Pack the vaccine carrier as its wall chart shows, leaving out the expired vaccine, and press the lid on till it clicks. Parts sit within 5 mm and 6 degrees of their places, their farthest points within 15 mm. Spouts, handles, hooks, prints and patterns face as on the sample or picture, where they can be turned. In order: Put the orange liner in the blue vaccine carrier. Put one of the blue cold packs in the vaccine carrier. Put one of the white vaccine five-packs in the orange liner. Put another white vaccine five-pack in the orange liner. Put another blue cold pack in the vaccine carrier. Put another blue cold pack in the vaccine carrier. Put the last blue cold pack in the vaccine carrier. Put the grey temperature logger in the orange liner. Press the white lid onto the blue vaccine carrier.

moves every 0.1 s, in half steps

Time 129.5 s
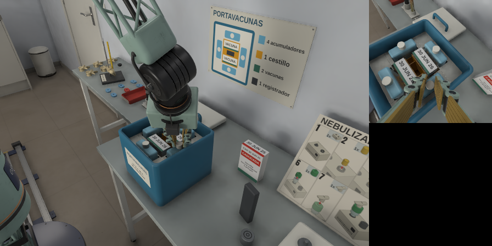C536 R491628399503590544600500493027e423455370

hold
hold
hold
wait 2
R500488500
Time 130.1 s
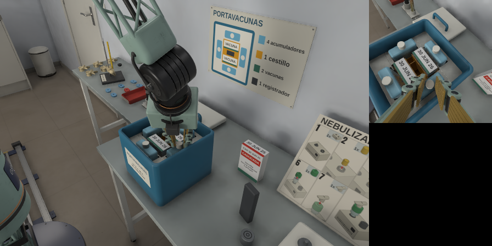C536 R491628399503590544600500493030e423455370

R502470500
R509444494498498500500
R521432483498496500500
R547446466498488500500
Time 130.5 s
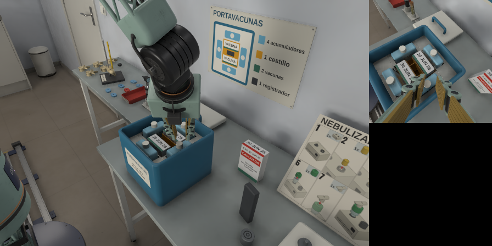C536 R494618397503590543600499494030e418450370

R572476450500480502516
R585502442500476502500
R584514440498474500500
R584520440496474497500
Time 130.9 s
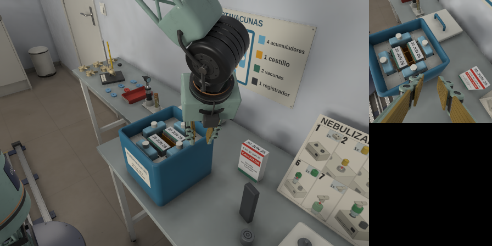C536 R510615385495591542599501511044e428459365

R585530442496474497500
R583534442496474497500
R581538443497474495500
R579544445497476495500
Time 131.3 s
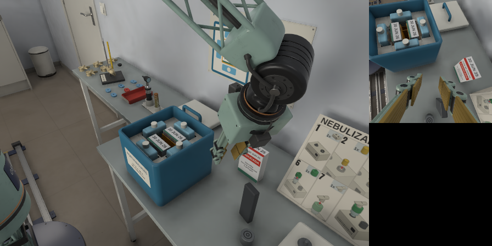C536 R528622373486592538595501532046e443478359

R576544446497476495500
R569546455497480495500
R555544465499488496500
R535534476499494496500
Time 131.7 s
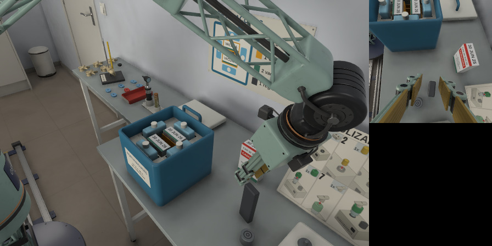C536 R542631363481592534589501546046e456498355

R519526487
R507512497
R502506498
hold
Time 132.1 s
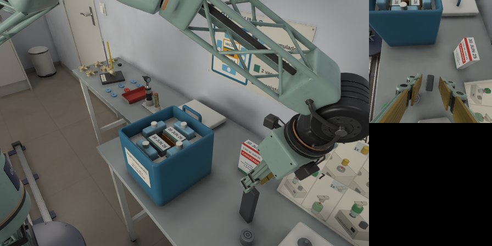C536 R545634361482592534589500547046e457501354

hold
R500510502
R497518504
R497522504
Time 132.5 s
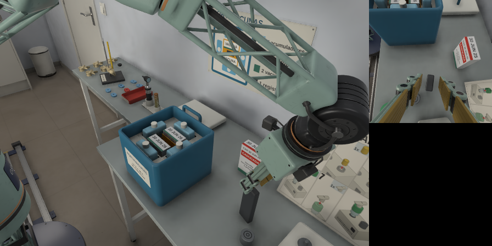C536 R545636362483593534589500546046e458501354

R498518502500500500469
R500512502
hold
hold
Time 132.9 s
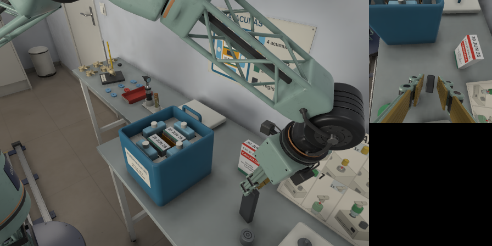C536 R544639362482592534589500546030e458502354

hold
hold
hold
hold
R500486500
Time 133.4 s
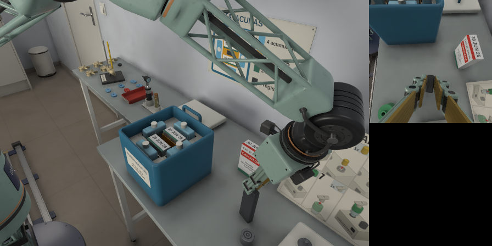C536 R544638362482592534589500546020e458502354

R500466500
R498436500500504500500
R498416502500508500500
R493414505500520500500
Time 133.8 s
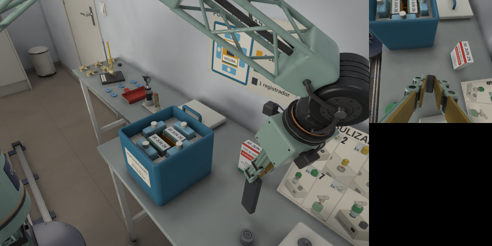C536 R544624362485593534591499542020e454495355

R488428508500530500500
R486446510502534502500
R488456510502536502500
R488462510502536502500
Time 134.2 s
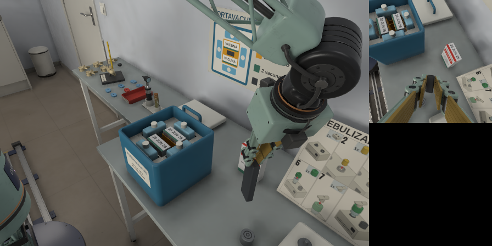C536 R541613365494593537599500516020e445481356

R484462511500536500500
R484464511500536500500
R483466513500536500500
R481466515500536502500
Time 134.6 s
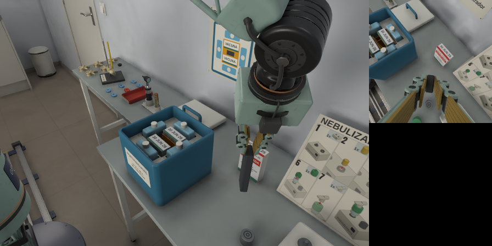C536 R538605367506593538599499487020e435468357

R479468517500534502500
R479470517500534502500
R478472519500536502500
R476472518500536502500
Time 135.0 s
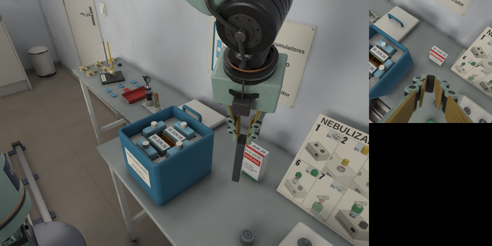C536 R533599371515593535592500460020e425457361

R475472518500534500500
R474474520500534500500
R474478522500536502500
R474480522500536502500
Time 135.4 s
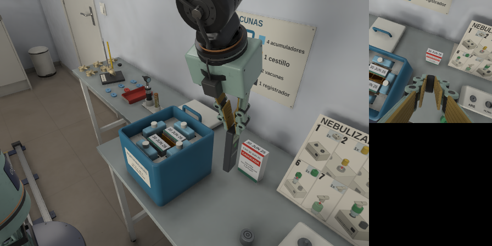C536 R528594375524592530580499440020e414447366

R474480522500534502500
R472480521502534502500
R472482523502536502500
R472482521500536502500
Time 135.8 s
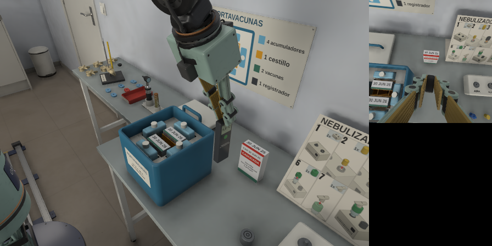C536 R521590380532592522557500418020e404439372

R470484523500534502500
R472486523500536502500
R472486523500536500500
R470488523500536502500
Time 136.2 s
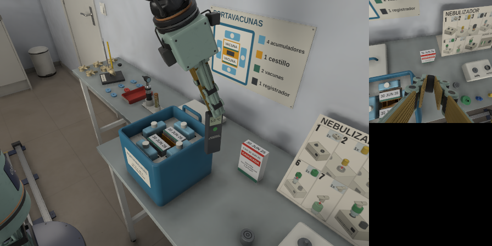C536 R515587385537592513532500405020e394434379

R470490523500536502500
R472492523500534502500
R472492523500532502500
R472492521500532502500
